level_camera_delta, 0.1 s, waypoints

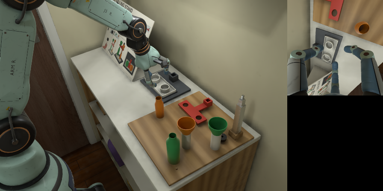R -16 574 785, 24 95 20, -94 28 -22, 58, tips 0 -42 146, 30 18 147, -29 17 146. Base. Camera 714, -7 65 76, 99 11 0

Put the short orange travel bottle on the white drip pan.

R499480430504524500485t500510500i494496500m505497499 B500500500
